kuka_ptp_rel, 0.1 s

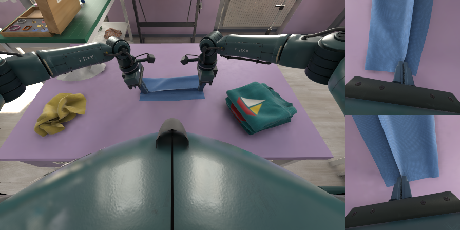R joints 84 22 -105 70 -90 72 -42, 548 -128 837, 1 0 -100, 100 1 1, 2. L joints 76 32 -92 77 -89 67 -47, 532 122 839, 1 -26 -97, -100 0 -1, 2. Torso joints 396. Base. Head 0 57. Camera 99 0 1310, 54 0 -84, 0 -100 0

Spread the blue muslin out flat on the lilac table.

R: PTP_REL {A1 -0.11, A2 -0.04, A3 -0.03, A4 -0.10, A5 -0.04, A6 -0.09, A7 -0.04}
R: GRIP(1.2)
L: PTP_REL {A1 -0.10, A2 -0.04, A3 -0.02, A4 -0.11, A5 -0.04, A6 -0.09, A7 -0.07}
L: GRIP(0.0)
